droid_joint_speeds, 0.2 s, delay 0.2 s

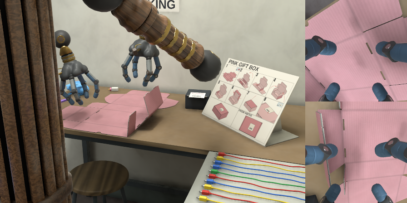R joints 44 53 -76 112 63 -106 12, 619 -120 210, -1 16 -99, 71 70 11, 90, tips 0 -54 179, 55 0 179, 0 55 179, -55 0 179. L joints 64 54 -100 120 61 -84 -16, 546 137 113, 4 -30 -95, -31 91 -29, 93, tips 0 57 179, 57 0 179, 0 -57 179, -57 0 179. Torso joints 431. Base. Camera -822 -729 626, 89 34 -32, 35 -94 -1

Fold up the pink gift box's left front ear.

[-0.31, 0.28, -0.58, -0.35, -0.01, 0.47, 0.32, 0.54, 0.000, 0.000, 0.000, 0.000, 0.000, 0.000, 0.000, 0.000, 0.000, 0.000, 0.000, 0.000, 0.62, 0.09, -0.18, 0.03, 0.59, 0.20, -1.30, 0.52, 0.000, 0.000, 0.000, 0.000, 0.000, 0.000, 0.000, 0.000, 0.000, 0.000, 0.000, 0.000, -0.004, 0.000, 0.000, 0.00]
